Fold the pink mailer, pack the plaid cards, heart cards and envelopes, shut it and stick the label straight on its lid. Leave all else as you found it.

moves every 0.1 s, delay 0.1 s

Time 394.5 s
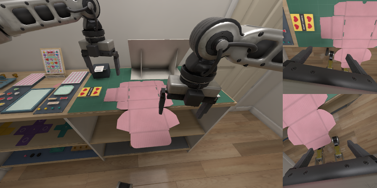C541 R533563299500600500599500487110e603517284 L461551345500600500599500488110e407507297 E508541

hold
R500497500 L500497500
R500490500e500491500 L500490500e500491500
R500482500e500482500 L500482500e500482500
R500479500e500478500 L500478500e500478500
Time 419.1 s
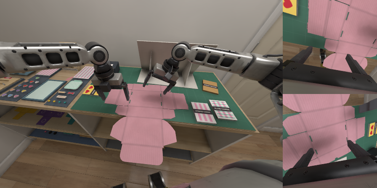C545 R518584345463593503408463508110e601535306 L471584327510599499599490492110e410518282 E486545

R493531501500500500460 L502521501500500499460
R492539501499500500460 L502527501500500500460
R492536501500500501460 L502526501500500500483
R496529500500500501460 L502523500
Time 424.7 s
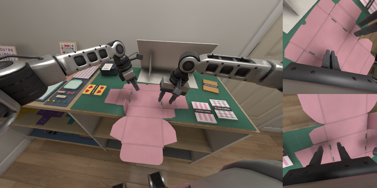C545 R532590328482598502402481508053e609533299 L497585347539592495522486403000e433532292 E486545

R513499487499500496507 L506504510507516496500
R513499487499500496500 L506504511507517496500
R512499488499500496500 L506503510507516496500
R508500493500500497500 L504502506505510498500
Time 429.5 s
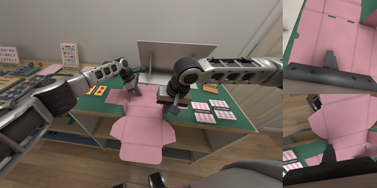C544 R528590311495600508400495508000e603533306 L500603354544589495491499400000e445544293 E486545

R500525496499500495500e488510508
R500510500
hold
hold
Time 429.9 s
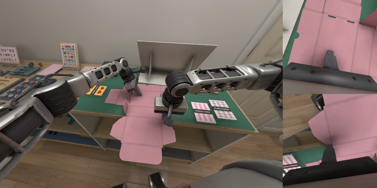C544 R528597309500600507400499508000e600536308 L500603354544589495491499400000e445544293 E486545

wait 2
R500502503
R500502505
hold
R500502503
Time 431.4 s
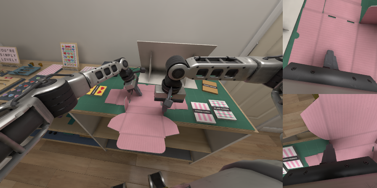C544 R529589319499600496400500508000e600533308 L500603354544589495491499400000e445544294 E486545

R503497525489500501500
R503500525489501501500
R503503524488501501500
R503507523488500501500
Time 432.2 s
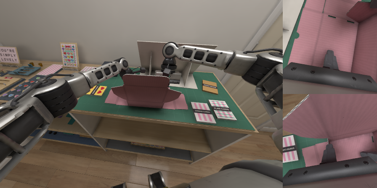C544 R530588336496592462400499509000e590535314 L500603354544589495491499400000e445544293 E486545

R501510503
R500505493503500499500
R499501487508500499500
R499498486511499499500
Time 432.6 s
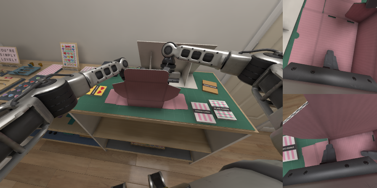C544 R530587334496594466400499509000e591534313 L500603354544589495491499400000e445544293 E486545

R499496490512500499510e513489493
R499491495513500498507e511487494
R499488499512500498500
R499493502507500499500
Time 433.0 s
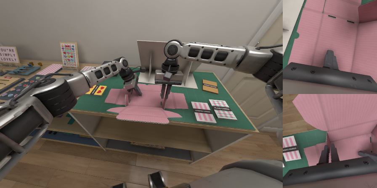C544 R529582330499599484400500508004e596529311 L500603354544589495491499400000e444543293 E486545

hold
R501502502500500500500
hold
R500502502
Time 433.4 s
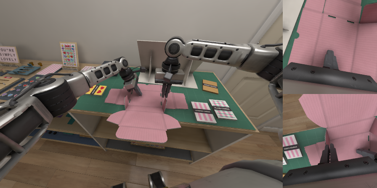C544 R529581330499599487400500509004e596529311 L500603354544589495491499400000e444543293 E486545

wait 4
R505505498498499500536
R508509494496498501500
R507515496
R502520500498499500500
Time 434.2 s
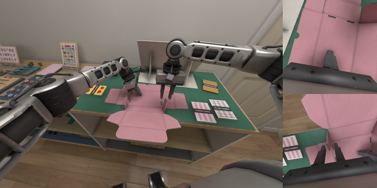C544 R531584328498599483400499507040e598530309 L500603354544589495491499400000e444543293 E486545

R500524502
R499523503500500500480
R498515502
R496506502500500500468
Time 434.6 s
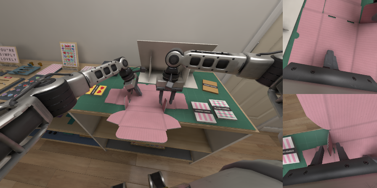C544 R531592328499599483400500507020e598534309 L500603354544589495491499400000e444543293 E486545

R495502503
R497502502
hold
hold
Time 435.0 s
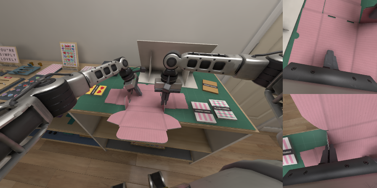C544 R530593329499599483400501507002e596534310 L500603354544589495491499400000e444543293 E486545

hold
R498501504493500502500
R499501507486500503500
R499501508483500503500
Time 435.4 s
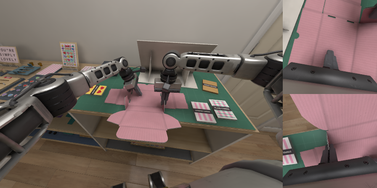C544 R530593329499597477400501507002e594535312 L500603354544589495491499400000e444543293 E486545

R499502508484500503500
R498502508484499503500
R498503508484500503500
R499503508484500503500
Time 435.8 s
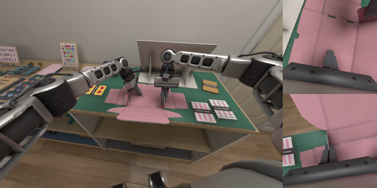C544 R530593332497588452400500507002e588537315 L500603354544589495491499400000e444543293 E486545

R499503507485500503500 L500515499
R498503505490500503500 L500502499
R497502501e497498501 L499485499499498501500
R494501493500503501500e505496498 L492467498497492501500
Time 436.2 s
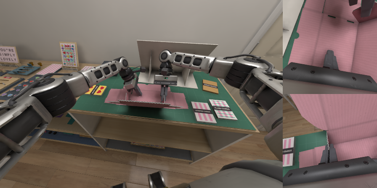C545 R530593333496579439400500507002e582539316 L500601353543590494492498400000e442542292 E486545

R489500483502507501500 L484455497495486502500
R485500476500512501500 L479455496493483503500
R482501473499516501500 L479456495493482503500
R480501473499518500500 L479456495493482502500
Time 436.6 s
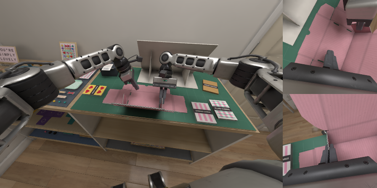C545 R525593326487580442402499520002e589540313 L493584352542591496512491401000e431532292 E486545

R479501473499519500500 L479457495494483502500
R478501474499519501500 L476460494494483502500e479473493
R477501476499519501500 L473463491494482502500e475475490
R476501477499519500500 L466470487494482502500e470481487
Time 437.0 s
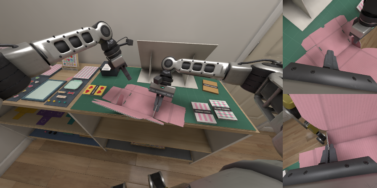C545 R516593315472580447411499546002e595541309 L483566349539592499538483409000e421521288 E486545

R475501479500519500500 L461478484494482502500
R475501480500518501500 L458484482494482502500
R474501481499518501500 L458486482494482502500
R473501483499519501500e499499501 L457486482494482502500
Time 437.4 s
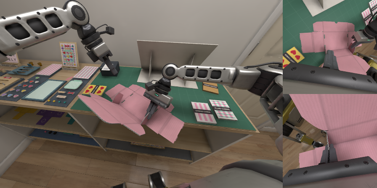C545 R504593305457580458430499571002e597542308 L465556341536593502564477427000e406517280 E486545

R473501485500519500500 L457487481494482501500
R473500487500518500500 L457487481494482501500e471491472
R473500489500518500500 L458486481495482501500
R473500491500519501500 L458486481495482502500
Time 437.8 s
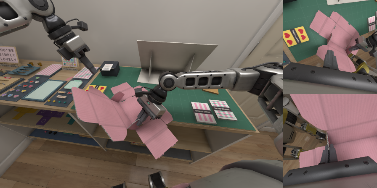C545 R494594299449580470449499586002e593541310 L449551333534594504579473446000e394514268 E486545

R474500492500519501500 L457486481495482502500
R474500495499519501500 L457486482495482501500
R475501497499519500500 L461487483495483500500
R475500500500519500500 L475492489497489500500
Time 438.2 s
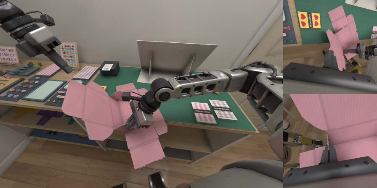C545 R483594296442580485474499597002e585543314 L431545325531595506591472471000e386513257 E486545

R476500503500519501500
R478500506500519501500e475508507
R479500508500519500500
R479500510500519500500
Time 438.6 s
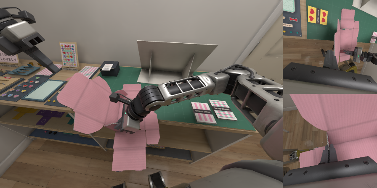C545 R473593297440580502502498600002e573547317 L426543323531595507593471477000e385513255 E486545

R480500511499519501500
R482500513500519501500
R483500515500519501500
R484500518500519501500
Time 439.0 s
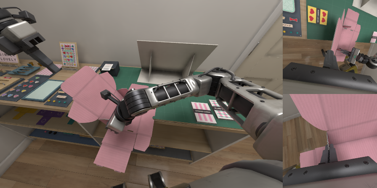C545 R465593302443580519529499596002e562551318 L426543323531595507593471477000e385513255 E486545

R485501519500519501500
R487501521500518500500
R489500523500518500500
R491500525500519500500
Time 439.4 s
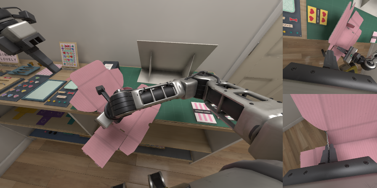C545 R459593311450580533554499584002e553554317 L427543323531595507593471477000e385513255 E486545

R492500527500519501500
R494500529501518500500e484498499
R496501530501518500500e484497499
R498503533501519500500e485498499
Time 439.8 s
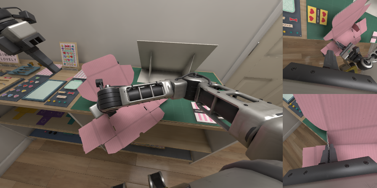C544 R455593322461580546575499566002e545554317 L427544323531595507593471477000e385513255 E486545

R498503533500519500500 Le500497498
R500501534501519499500
R501501533501518499500
R503501534501518500500
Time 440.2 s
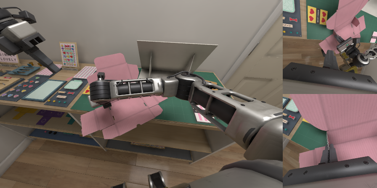C544 R455593336476580555591499542002e539553316 L427543323531595507593471477000e385512255 E486545

R504501532499518500500
R502501523493511498500
R500500514486504497500
R499500510483500497500
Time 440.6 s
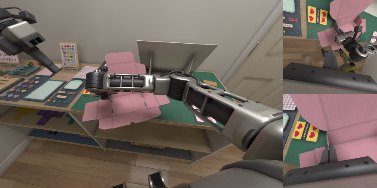C544 R455593347489584553597499523002e533551315 L427543323531595507593471477000e385512255 E486545

R498501509482500496500
R498501508482500496500
R498501507483500497500
R499501504489500499500
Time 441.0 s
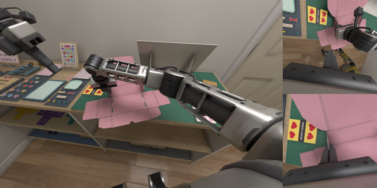C545 R455593350494596528597499523002e525547313 L427544323531595507593471477000e385512255 E486545

hold
R500500500500500500500
hold
hold
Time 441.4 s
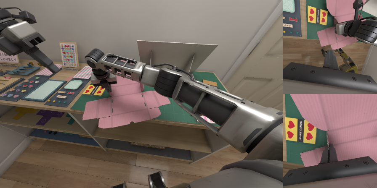C545 R455593351495597522597500524002e524546312 L427544323531595507593471477000e385512255 E486545

R499501500500500500538
R500499499
R500483496
R503465493500499500503 L500502500
R508466486500495499500e513487508 L504511501500498501500
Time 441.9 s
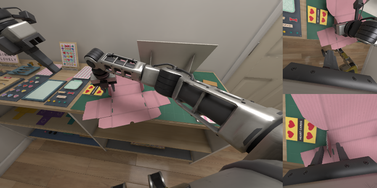C545 R455588350495597522597500524041e525544313 L427544323531595507593471477000e385512255 E486545

R513479481500490497500e518494508 L507521502499497501500
R516492482500485496500e519498508 L509526503498497500500
R516498485499483496504e519502506 L509527503499497500500
R516501487499483496500 L509527503499496500500
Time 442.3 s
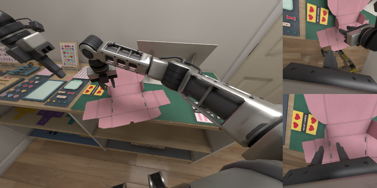C545 R460580343495598522592496540045e533542317 L429552324530595506594472481000e385515256 E486545

R516502487499483496500 L509526503499496500500
R516502487499482496500 L509526503499497500500
R516502488499482496503 L509526503499497500500
R516502487499482496500 L511525503499496500500
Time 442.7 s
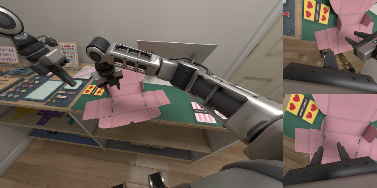C545 R467581337495598519578492562048e540544318 L433564326530595507595471487000e385519258 E486545

R516502487499483496500 L514524504499495500500
R516502488499483496500 L517520505498494500500
R516502488499483496504 L520517506498494501500
R516502488499482497500e518494503 L523514507498493501500e511500515
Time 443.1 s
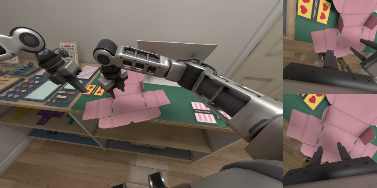C545 R474582332496598517559488580052e547545319 L440573328529596506596471495000e388522263 E486545

R516502487499482497500e519488504 L524512507498493500500e512500516
R517502488499483497500e518491503 L524510508498493500500e512499515
R516503487499483497503 L524511507498493500500
R516503487499482497500 L524511507499494501500
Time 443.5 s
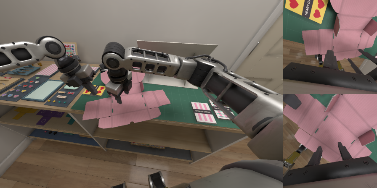C545 R481582327496599515535487593055e555542321 L450578331528596506596472505000e394522270 E486545

R516505487499482497500 L524513507499494501500
R516507487499483497500 L523513507499495500500
R516509487499483497503 L523513507499495500500
R516511486499482497500 L523514507499495500500
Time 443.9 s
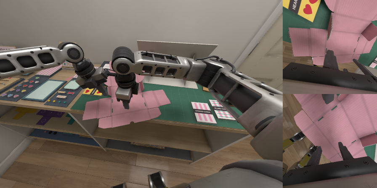C545 R488585321497599513509487599058e562543320 L460584334526596507595473514000e400524276 E486545

R516513486499482497500 L523514506499495500500
R516514486499482498500 L523514506499495500500
R516513487499484498500 L521513506499496500500
R510508492499490498500 L514508504499497500500
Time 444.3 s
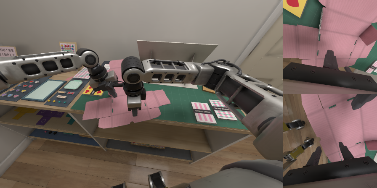C545 R495590315497599511482488598058e569545319 L470590337526596507594474521000e407527282 E486545

R503502497499496499503
hold
hold
hold
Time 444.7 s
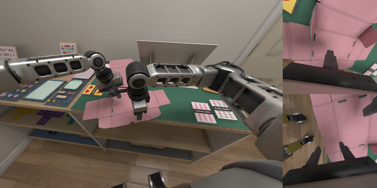C545 R497591314498599510476490596061e569545319 L472591338525596506594474523000e409528282 E486545

L500500500
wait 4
R500500498
hold
hold
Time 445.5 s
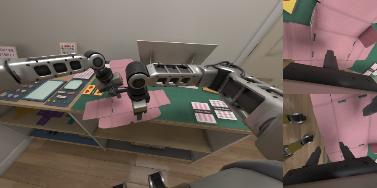C545 R497591313498599510476490597061e569546319 L472591338525596507594474523000e408528282 E486545

hold
R501507499500501500500 L500516500500501500500e502505502
R501513499e501502499 L500531500e504512502
R501517500e502507498 L500533499
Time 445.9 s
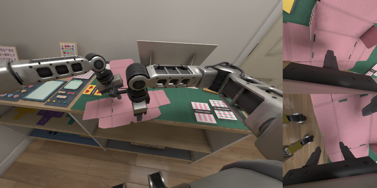C545 R497595313498599510477489597061e569546318 L472599337525597506594474522000e409530283 E486545

R500517500e501510497 L500526499
R500518499e501510497 L500522500500500501500
R500517500e501506498 L500520500
R500516504e501506498 L500519500
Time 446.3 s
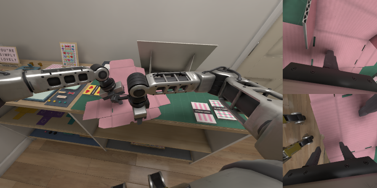C544 R497602313498599511477489597061e570550318 L472604338525597507594474522000e410534284 E486545

R499513508 L500519500
R497508513 L500519498
R496503516 L501519497
R497500513 L501519496
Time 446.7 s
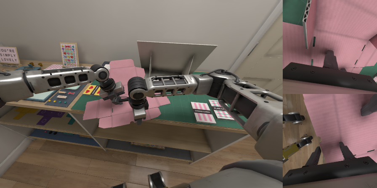C544 R496605317498600510476490597062e569551318 L472604338525597507594474522000e410534284 E486545

R498498510
R498494509
R498489509502501501497
R498487510
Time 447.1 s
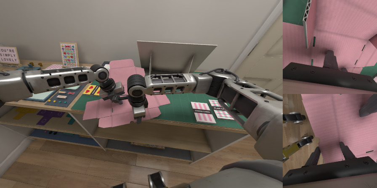C544 R496603317498600509476491597062e569551318 L472604338525596508594474522000e410534284 E486545

R498486512503501501500
R497485514506501502500
R497484515510501503500
R496483517514501504500
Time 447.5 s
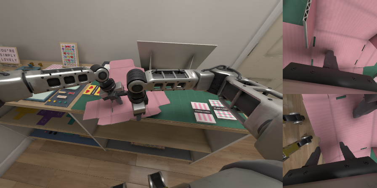C544 R496597319497599514476486596062e569548319 L472604338525596508594474522000e410534284 E486545

R496482518517501504500
R496483519519501505500
R496485519518501505500
R497487518516501504500
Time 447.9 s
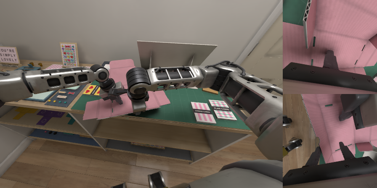C544 R495590324491593536478463590060e570544319 L472604338525596508594474522000e410534284 E486545

R497489519513501504492
R496494521509499507500 L501518497
R496498523506498510487 L501518498
R496505521505498512500 L500517498
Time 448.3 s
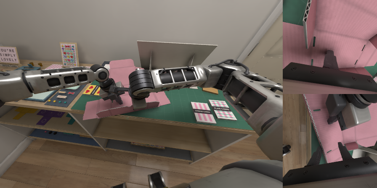C544 R493587331482586548482449584040e574544319 L472604338525597508594474522000e410534284 E486545

R496510519504498513490 L500517499
R497515515503497512500 L500516500
R498516513503497510500 L500515500
R499513508
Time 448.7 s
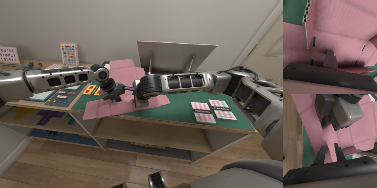C544 R491592337466579551488442581030e582549315 L472604338525597507594474522000e410534284 E486545

R500506502499499502500
R503495492493499501500
R506487481487498500500
R512483473484498501500e515485497
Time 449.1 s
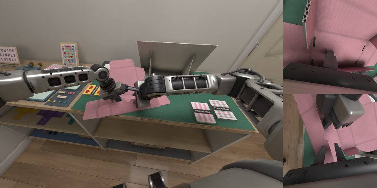C544 R493590333463582543487449585030e585547314 L472604338525597507594474522000e410534284 E486545

R517486468483499503492e523486492
R524492469484500506500
R529498473485501508490
R534505480486502510500
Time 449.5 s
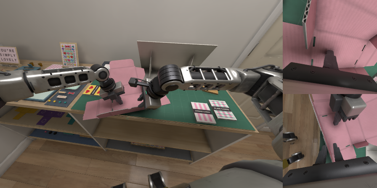C544 R503585320456587524490469594012e598543307 L472604338525597507594474522000e410534284 E486545

R535510487487503511495
R531516496488504511500
R526522503489505511495
R524527511490506510500
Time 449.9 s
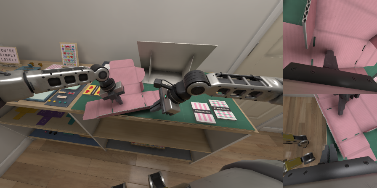C544 R516592317444582512500485599000e616541290 L472604338525597507594474522000e410534284 E486545

R523527515491505508500
R515518512495503505500
hold
hold
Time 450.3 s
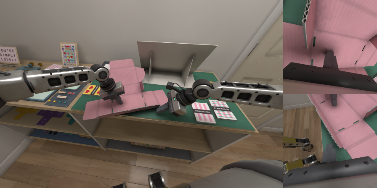C544 R522599321438578509506493600000e619541285 L472604338525597507594474522000e410534284 E486545

hold
hold
hold
R499502503
hold
